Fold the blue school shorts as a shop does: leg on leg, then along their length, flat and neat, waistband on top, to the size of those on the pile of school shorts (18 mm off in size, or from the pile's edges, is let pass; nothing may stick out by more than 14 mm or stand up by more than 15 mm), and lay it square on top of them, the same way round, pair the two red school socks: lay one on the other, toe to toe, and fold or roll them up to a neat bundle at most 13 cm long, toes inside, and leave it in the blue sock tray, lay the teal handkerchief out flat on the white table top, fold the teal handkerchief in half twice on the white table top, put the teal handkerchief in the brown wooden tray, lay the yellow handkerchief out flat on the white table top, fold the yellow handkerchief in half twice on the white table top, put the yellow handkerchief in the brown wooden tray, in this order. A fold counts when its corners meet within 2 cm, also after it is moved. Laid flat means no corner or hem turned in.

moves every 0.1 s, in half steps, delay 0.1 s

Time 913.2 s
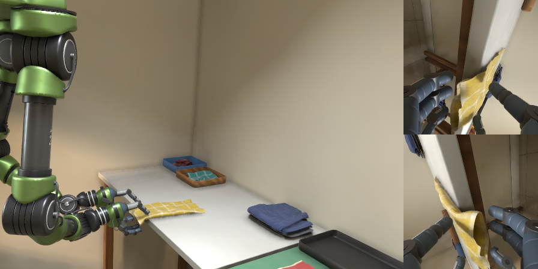C512 R452647558570541559457590488050t500466645i512532646m488533646e404595450 L441645578589541522534411531049t500534645i512468647m488468647e312593566

L507498503
hold
R500500500
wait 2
Rt500505500i500495500m500496500 Lt500495500i500505500m500505500
R498498498
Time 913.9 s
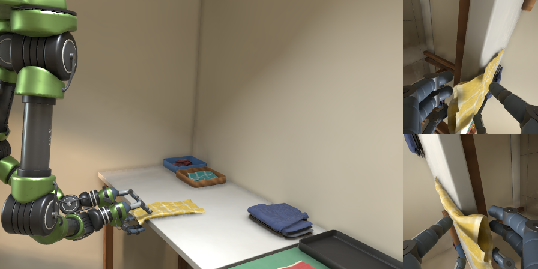C512 R454647559570541559457590488050t500466645i512532646m488533646e404596451 L442645579589541522534411531049t500534645i512468647m488468647e313593566

Rt500505500m500496500 Lt500495500i500505500m500505500
Rt500505500i500496500m500496500 Lt500495500i500505500m500505500
Rt500505500i500496500m500496500 Lt500495500i500505500m500505500
R500498500t500505500i500496500m500496500 Lt500495500i500505500m500505500
Rt500505500i500496500m500496500 Lt500495500i500505500m500505500
